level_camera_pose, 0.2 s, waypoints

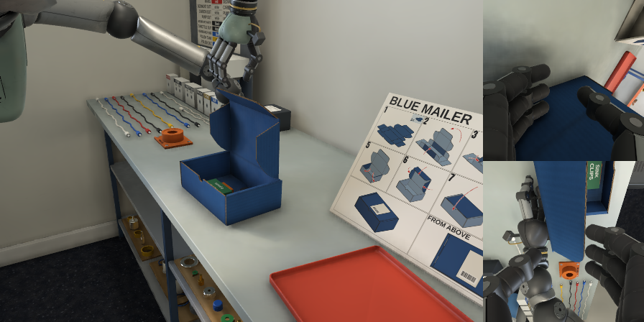R -16 174 939, -12 97 19, -85 -1 -53, 47, tips 0 -33 145, 23 32 147, 0 32 146, -23 31 147. L 43 408 972, 35 67 -65, 53 -72 -45, 30, tips 0 24 145, 23 -23 147, 0 -23 147, -23 -23 146. Base. Camera 1265, 0 39 92, 100 0 0
R496544485488597519415499447047t500500500i500500500m500500500r500500500 L511602493535567435553428455030t500500500i500500500m500500500r500500500 B500500500

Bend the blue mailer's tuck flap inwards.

R499547487479597510415487448048 L511602493535567435553428455029
